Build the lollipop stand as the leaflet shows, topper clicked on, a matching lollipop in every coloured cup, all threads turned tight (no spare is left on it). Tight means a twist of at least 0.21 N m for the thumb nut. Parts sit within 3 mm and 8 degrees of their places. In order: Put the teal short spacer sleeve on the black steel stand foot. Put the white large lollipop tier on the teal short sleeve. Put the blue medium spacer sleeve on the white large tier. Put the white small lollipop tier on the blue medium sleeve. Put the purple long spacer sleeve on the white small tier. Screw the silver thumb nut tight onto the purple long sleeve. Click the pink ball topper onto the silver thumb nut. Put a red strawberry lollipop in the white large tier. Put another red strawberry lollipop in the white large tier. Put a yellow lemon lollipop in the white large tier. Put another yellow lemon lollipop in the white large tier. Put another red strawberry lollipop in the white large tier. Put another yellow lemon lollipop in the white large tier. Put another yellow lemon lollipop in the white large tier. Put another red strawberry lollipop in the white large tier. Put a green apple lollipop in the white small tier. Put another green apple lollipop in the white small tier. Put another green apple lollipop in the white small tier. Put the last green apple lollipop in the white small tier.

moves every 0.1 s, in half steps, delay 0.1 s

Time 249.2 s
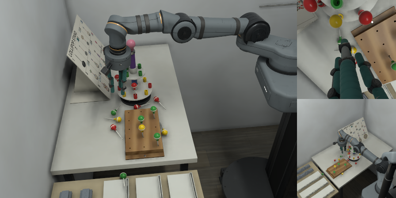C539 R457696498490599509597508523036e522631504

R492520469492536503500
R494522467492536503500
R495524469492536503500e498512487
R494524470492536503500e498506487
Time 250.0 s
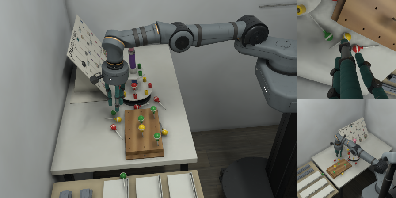C539 R454706484491600503594510468036e519636497

R492528464492536503500
R492530464494534502500
R494526470494528502500e494510482
R493520476496522501500e497506485
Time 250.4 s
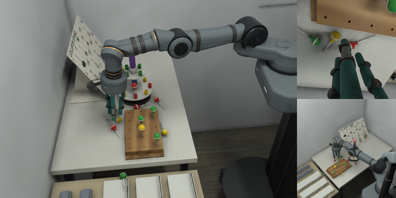C539 R453712477490600501583508444036e517640492

R495514486496514501500e496506491
R497510490498508501500
R498504497498504501500
hold
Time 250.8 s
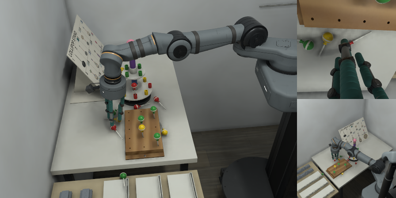C539 R452715474490600500577507436036e516641490

hold
hold
R499508498
R499518498
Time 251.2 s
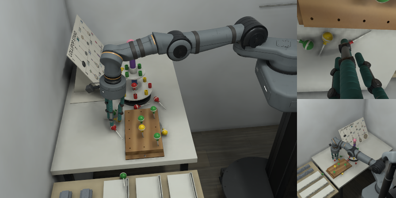C539 R452715474490599499577507436036e516641490

R497532500
R494542502
R494542502
R494536499e493508493
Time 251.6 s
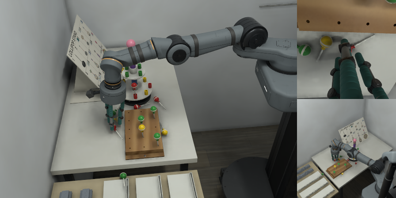C539 R451723474490600499577507436036e516645490

R497524500
R499512498
hold
R498502501501500502480
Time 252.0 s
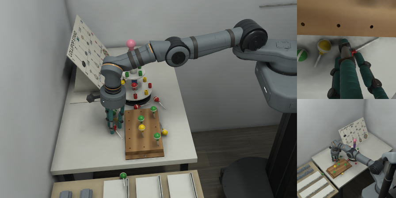C539 R451727474490599499577507436036e515647489

hold
hold
hold
hold
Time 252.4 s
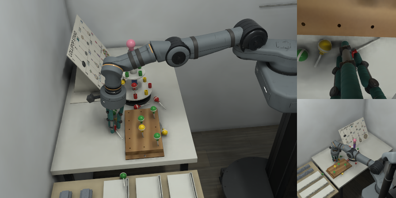C539 R450727474489599500576508436026e515647489

hold
hold
hold
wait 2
R500494500
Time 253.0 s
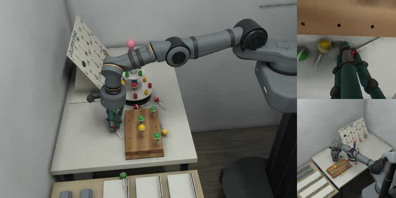C539 R450727474489599499576508436024e515647489

R500484500
R499466506498498501500
R496450512497494502500
R494434529492484506500
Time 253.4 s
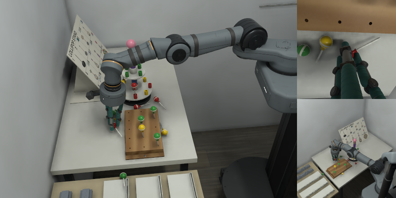C539 R450720475488599498578508438024e516642491

R490422544488476511500
R487416558486472515500
R487416561486470515500
R486416559487470516500
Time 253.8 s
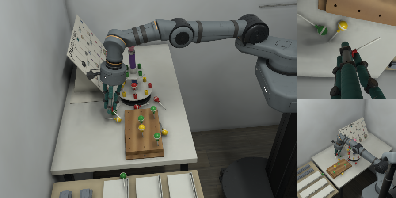C539 R448705485480597489586511451024e519635502

R485416558487470519500e521468574
R487420558488470521500e521476571
R489424560488472521500
R490434559489472523500
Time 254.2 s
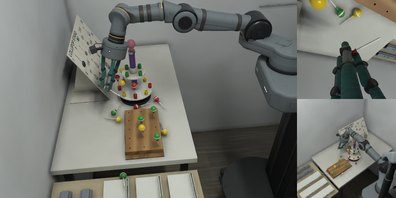C539 R445688497471592475593521469024e524627517

R490442559490472524500
R492450557490472524500
R495456558493474525500
R496462557494474526500
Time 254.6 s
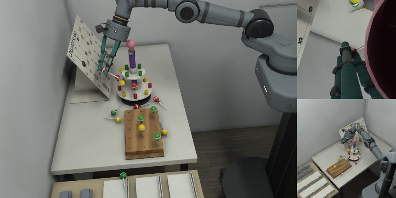C539 R443675510461584462592536487024e529624531

R499466557493474527500
R503470559493476527500
R505474558494476529500
R509480557495476531500e528510556
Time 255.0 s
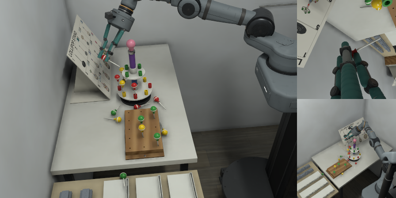C539 R443668522453573450584554501024e533625544

R515488558495478531500e531516557
R523496560495480531500e530530560
R527504559496480532500e538530557
R533510560496480532500e539530555
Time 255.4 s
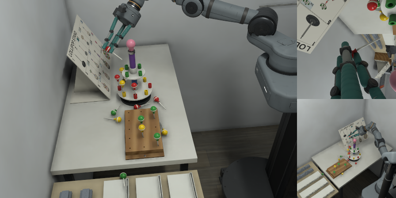C539 R446666535446560440568572511024e539629556

R537516555496482532500
R537522552499484533500
R537528542498484536500e539546541
R539534534498484536500e537540535
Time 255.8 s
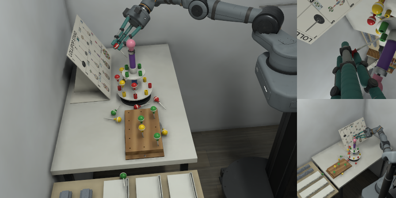C539 R454670547441545432546587517024e548638567

R537542525498486536500e531554530
R536550513500488534500e529566521
R536554506500488534500e528558515
R537558501500490534500e527560510
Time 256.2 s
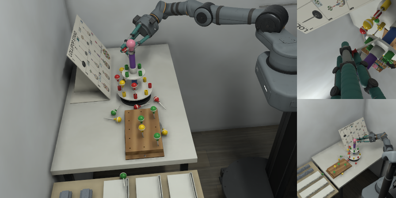C539 R462679551438528426520596520024e556649573

R534558500499492533500e520568508
R530546498499494530500e512556506
R523538498499494523500e507534503
R516528498500496514500
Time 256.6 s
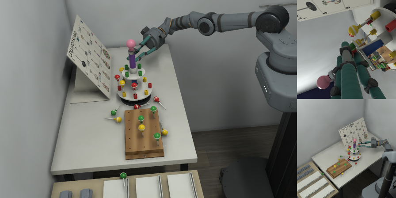C539 R469690552437513423496598520024e560662575

R509516499501498509500
R504506499
hold
R500500500500500500500
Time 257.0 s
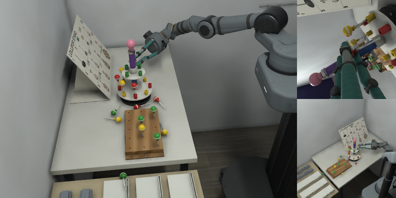C539 R471693552438509422490597520024e561666575

hold
R500500500498500501500
R496500498499500506500
R493502497497500510500
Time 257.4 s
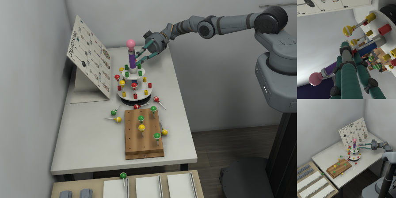C539 R471693552437509422489597520024e561666575

R492504496495500511500
R493506497497502510500
R496504498
R500506500e496496501
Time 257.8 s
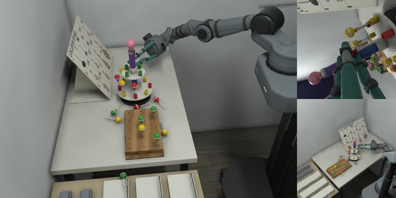C539 R469694551437502423482597518024e559670574

R499510498e487496502
R499514498e488498501
R500514497
R502508499
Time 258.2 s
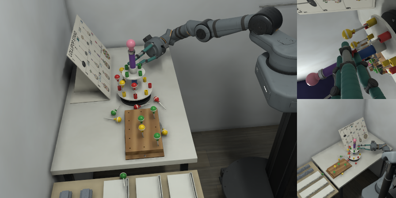C539 R469696551437502423482597517024e557669574

R500506500
hold
hold
R500498500
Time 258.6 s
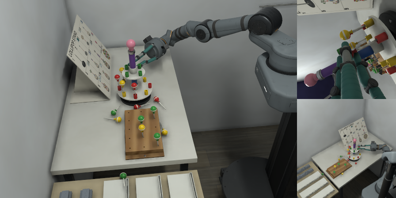C539 R469697551437503423483597518024e557670574

hold
hold
R500506500503498500500
R499514498
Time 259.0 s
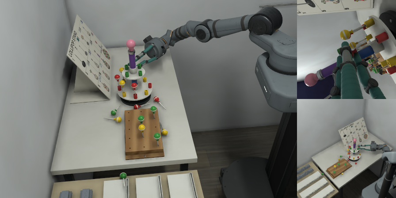C539 R469697551437503423482597518024e557670574

R497516500506500501500
R498514501
R500508503
R500506503503502500500
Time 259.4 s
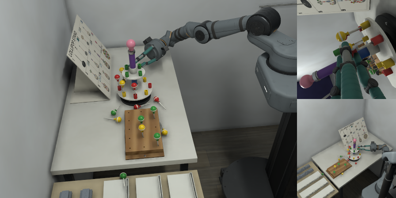C539 R469700550437505422482596520024e556671573

hold
hold
hold
R498500504503500500500
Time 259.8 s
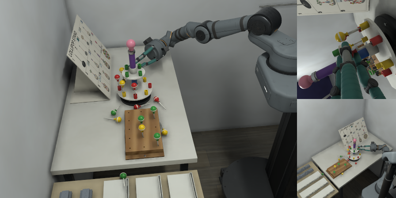C539 R469700550437505423482596521024e557671573

R497500507506500501500
hold
hold
hold
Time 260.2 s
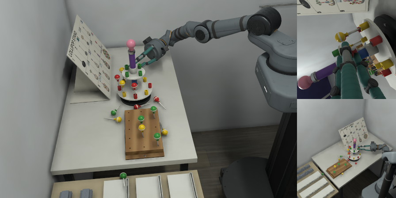C539 R469700550437506422482596522024e556670574

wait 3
R499500508503502500510
R499500508503502500506
hold
hold
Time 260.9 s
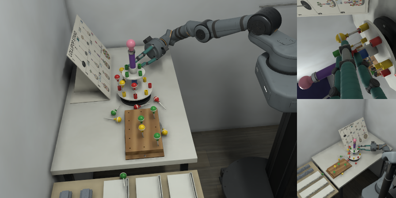C539 R469700552437507423482596524030e557670574

hold
hold
hold
R500500500500500500486
hold
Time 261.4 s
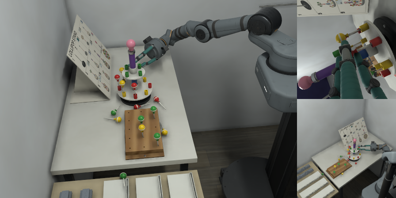C539 R469700551437507423482595524030e557670574

hold
hold
hold
hold
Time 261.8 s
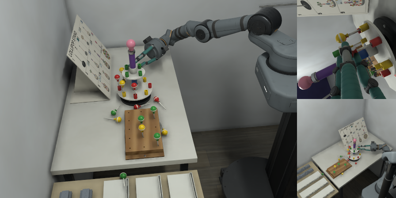C539 R469700551437507423482595524024e557670574

R502500499503500500500
R500498497506500501500
R500498497508500501500
R500498497510500500500
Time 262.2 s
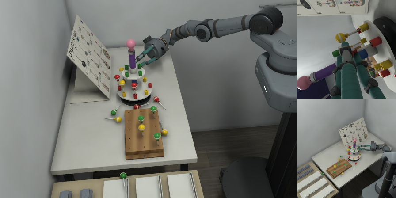C539 R469700551436509423482595526024e558669574

R502500499510500500500
R503500500
R501502502
hold
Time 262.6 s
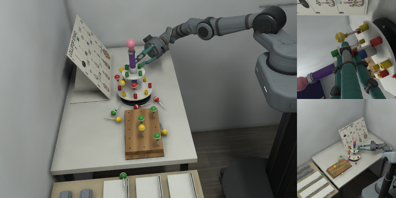C539 R469700550436512424481593531024e559667574

hold
hold
R501500502502500499510
R501500502502500499506
R501500502
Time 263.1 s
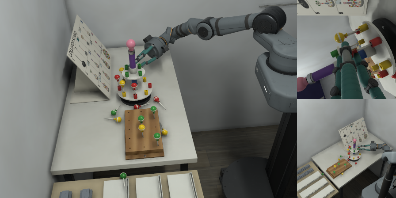C539 R469700551436513424482593531027e559667574

hold
hold
hold
hold
R503500505
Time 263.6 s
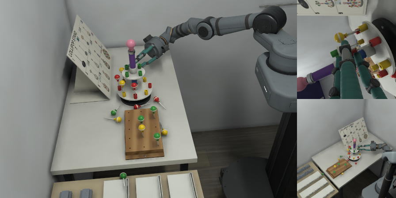C539 R469700551437513424482593532030e559667574

R511498512
R523492523
R538486529500500497500
R560472529503500493500e546444526
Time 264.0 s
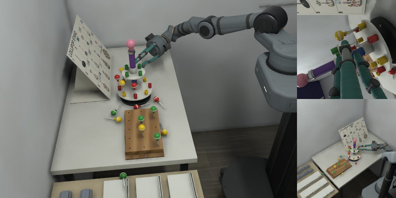C539 R473699554436514424482593532030e561666576

R576460520505500489500e566418520
R580454505507502485500e569406507
R574458487509502481500e563398492
R556462465509500479500
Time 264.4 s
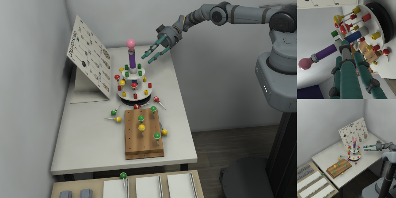C539 R488691557436522426491593536030e574651579

R541474447509502474500
R521482426511504470500
R508490411514504468500
R498504504500500500500
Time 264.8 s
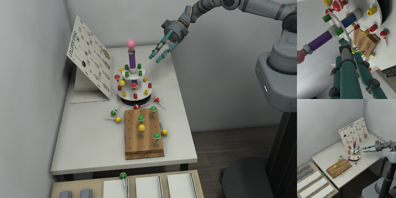C539 R495686547438536430506591542030e582630571

R498500501
hold
hold
hold
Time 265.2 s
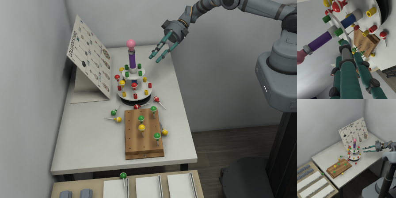C539 R495687547438536430506591542030e582629571

hold
hold
hold
hold
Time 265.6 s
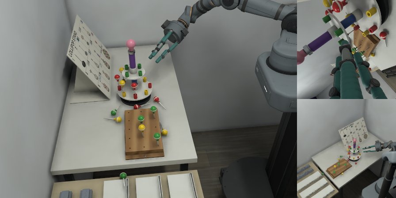C539 R495687548439536430506591542030e582629571

hold
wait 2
Re460438519
Re422398536
Re430418525
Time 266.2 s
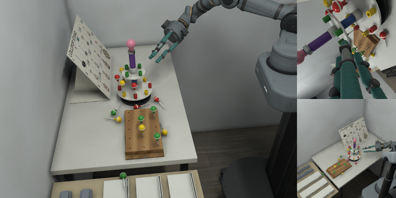C539 R495686548438536430506591542030e579625573

Re457460511
Re476480505
hold
hold
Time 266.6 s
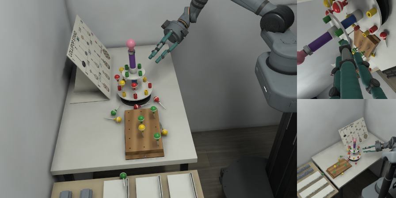C539 R495687548438536430506591542030e569614577

hold
hold
R500496493502500496500
R496496481503502490500
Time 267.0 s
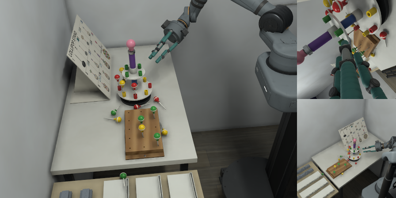C539 R495687548438537430506591542030e568613577

R492494461507504483500
R491490443510506476500
R487488426514508471500
R484492418517510466500
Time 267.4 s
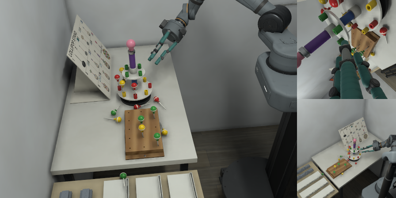C539 R493685540441547434518587545030e567604569

R479498412517512466500
R475502410517514466500
R471510410518514467500
R464518415520514466500
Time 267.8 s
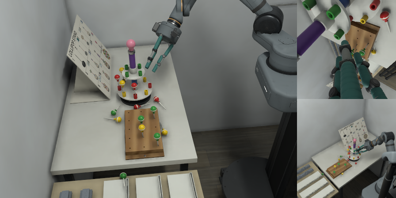C539 R489685522450568445543574552030e562590549

R459528421521516468500
R452534429521516471500
R449542438521518471500
R446548448521520471500
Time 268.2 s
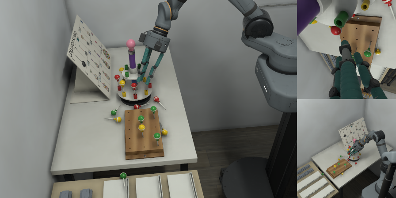C539 R481690504464584461564553556030e550587529

R442556453524520471500
R440560457525518473500
R439560462526518474500
R441560469525520477500
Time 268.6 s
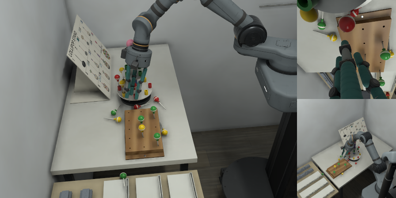C539 R469701493480595478580529553030e531595510

R447554477523518481500
R457544484518516484500
R471530491513512491500
R484520494509506496500
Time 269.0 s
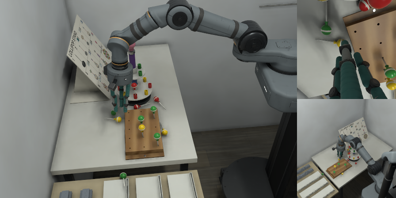C539 R458712487494600494589508546030e517616495

R492510499
hold
hold
hold
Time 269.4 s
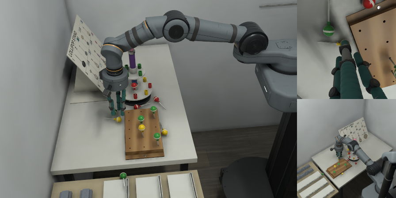C539 R456715486496600499590504544030e514623492

R500510500
R498520501
R498534501
R498542501502502499500
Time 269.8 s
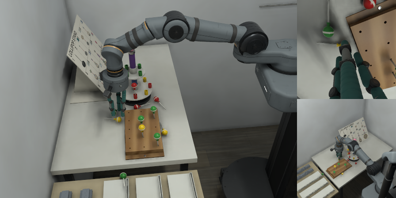C539 R455717486495600499590505544030e514624492

R497540500
R497534500500500500500
R497522500
R498514501
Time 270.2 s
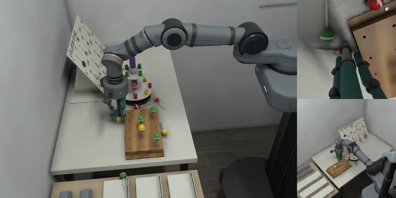C539 R455725486496600499590504543030e513631491

hold
hold
R498506501500500500486
hold
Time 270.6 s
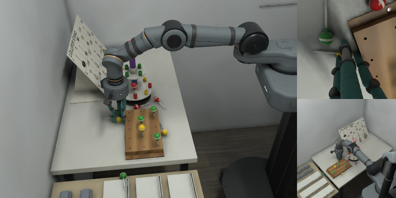C539 R455726486496600499590504543030e513632492

R498506501501500502500
hold
hold
hold
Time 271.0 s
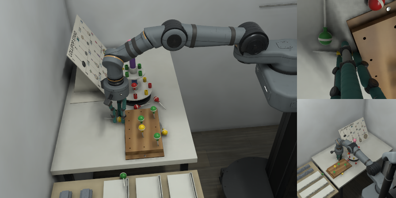C539 R455726486496600499590504543026e513631491

hold
hold
R495498503
R495488503
R503470500498502501500
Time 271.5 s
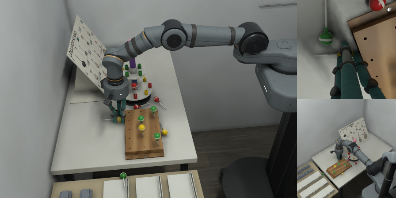C539 R455726486496600499590504543024e513631492

R513452498497506502500
R527442496489514505500
R541438495482522506500
R552436497479528505500
